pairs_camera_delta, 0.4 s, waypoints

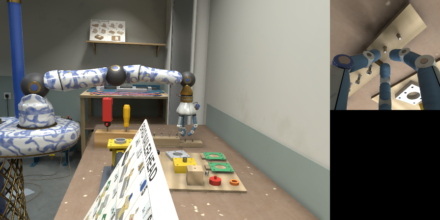R 97 108 1278, -2 98 18, 32 18 -93, 17, tips 0 -17 146, 14 8 146, -14 8 146. Base. Camera 400, 3 -98 -18

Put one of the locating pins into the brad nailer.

position x=+1 y=+20 z=+4 rotation rx=+0.0 ry=-0.4 rz=-0.5 grip=+1 thumb thumb_x=+0 thumb_y=+0 thumb_z=+0 index index_x=+0 index_y=+0 index_z=+0 middle middle_x=+0 middle_y=+0 middle_z=+0 | base forward=+0 left=+0 turn_left=+0.0
